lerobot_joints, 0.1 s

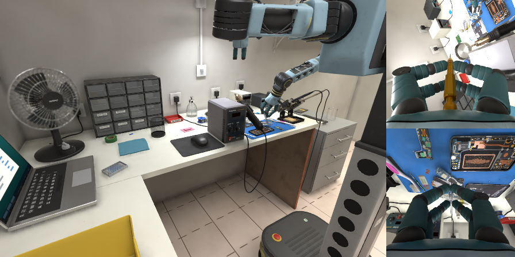R joints 65 23 -104 95 40 -68 -4, 459 -38 835, 36 1 -93, -4 100 0, 0, tips 19 -8 131, 19 7 130, -19 10 131, -19 -8 131. L joints 83 84 -71 135 -93 56 -164, 459 200 1170, 55 -42 -72, -57 43 -69, 4, tips 19 10 109, 19 -11 109, -19 -6 108, -19 6 108. Torso joints 786. Base. Camera -331 857 1214, 82 -42 -39, -46 -89 -2
{"right_j1.pos": 64.6, "right_j2.pos": 22.6, "right_j3.pos": -103.6, "right_j4.pos": 95.3, "right_j5.pos": 40.3, "right_j6.pos": -67.6, "right_j7.pos": -3.8, "right_grip.pos": 0, "right_thumb_x.pos": 18.5, "right_thumb_y.pos": -8.3, "right_thumb_z.pos": 130.5, "right_index_x.pos": 18.6, "right_index_y.pos": 6.7, "right_index_z.pos": 130.5, "right_middle_x.pos": -18.6, "right_middle_y.pos": 9.7, "right_middle_z.pos": 131.4, "right_ring_x.pos": -18.6, "right_ring_y.pos": -8.0, "right_ring_z.pos": 130.9, "left_j1.pos": 83.0, "left_j2.pos": 84.4, "left_j3.pos": -70.7, "left_j4.pos": 134.9, "left_j5.pos": -93.3, "left_j6.pos": 56.4, "left_j7.pos": -163.6, "left_grip.pos": 4, "left_thumb_x.pos": 18.6, "left_thumb_y.pos": 9.6, "left_thumb_z.pos": 109.0, "left_index_x.pos": 18.6, "left_index_y.pos": -10.8, "left_index_z.pos": 109.1, "left_middle_x.pos": -18.6, "left_middle_y.pos": -5.7, "left_middle_z.pos": 107.6, "left_ring_x.pos": -18.6, "left_ring_y.pos": 5.5, "left_ring_z.pos": 107.6, "t1.pos": 786.0, "forward.pos": 0.0, "left.pos": 0.0, "turn_left.pos": 0.0}

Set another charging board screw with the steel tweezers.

{"right_j1.pos": 64.3, "right_j2.pos": 26.3, "right_j3.pos": -105.4, "right_j4.pos": 102.3, "right_j5.pos": 37.6, "right_j6.pos": -69.4, "right_j7.pos": 0.0, "right_grip.pos": 0, "right_thumb_x.pos": 18.5, "right_thumb_y.pos": -7.9, "right_thumb_z.pos": 130.2, "right_index_x.pos": 18.6, "right_index_y.pos": 5.8, "right_index_z.pos": 129.7, "right_middle_x.pos": -18.6, "right_middle_y.pos": 7.4, "right_middle_z.pos": 130.7, "right_ring_x.pos": -18.6, "right_ring_y.pos": -5.1, "right_ring_z.pos": 129.8, "left_j1.pos": 83.0, "left_j2.pos": 84.4, "left_j3.pos": -70.7, "left_j4.pos": 134.9, "left_j5.pos": -93.3, "left_j6.pos": 56.5, "left_j7.pos": -163.6, "left_grip.pos": 0, "left_thumb_x.pos": 18.6, "left_thumb_y.pos": 4.5, "left_thumb_z.pos": 105.9, "left_index_x.pos": 20.6, "left_index_y.pos": -2.8, "left_index_z.pos": 103.1, "left_middle_x.pos": -18.6, "left_middle_y.pos": -0.1, "left_middle_z.pos": 103.3, "left_ring_x.pos": -18.6, "left_ring_y.pos": 0.3, "left_ring_z.pos": 103.5, "t1.pos": 786.0, "forward.pos": 0.0, "left.pos": 0.0, "turn_left.pos": 0.0}
